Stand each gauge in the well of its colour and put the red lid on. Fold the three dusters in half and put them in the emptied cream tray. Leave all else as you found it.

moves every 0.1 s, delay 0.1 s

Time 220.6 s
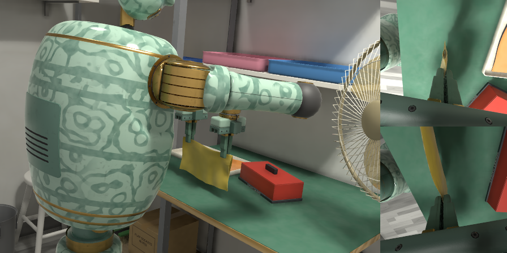C513 R533594563501600500581499559003e570534503 L504594602501600500581500559003e436545631

R479498522500502500500 L484498526500503500500e476502506
R482498519500502500500 L486498522500503500500e481501505
R486498514501502500500 L490498516
R491498509 L493498511501501501500
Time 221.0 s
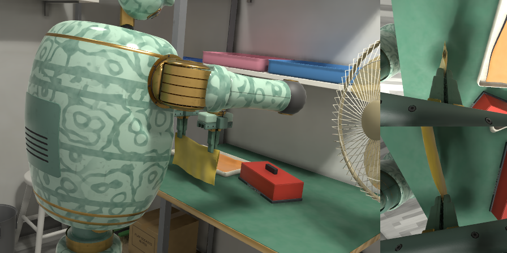C513 R524593572500600500583500556003e564535513 L497593612501600499583500555003e427546633

R495499504501501500500 L496499506
hold
L500500500500500500500
R500499500 L500499499
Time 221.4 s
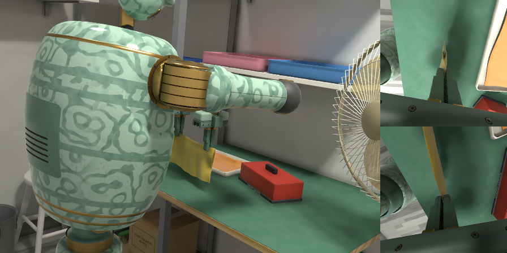C513 R522593574500600501583499555003e563535514 L496593615500600499584500555003e426546633

hold
hold
hold
hold
B502500501
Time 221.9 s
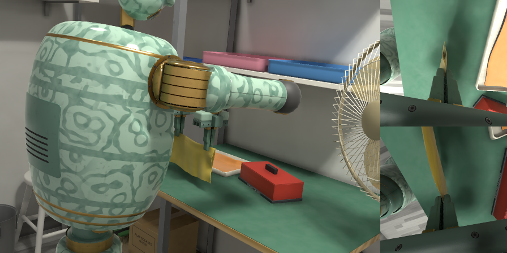C513 R522593574500600501583499555003e563535514 L496593614500600500584500555003e426546633

B505500503
B508500505
B511501507
B514501509
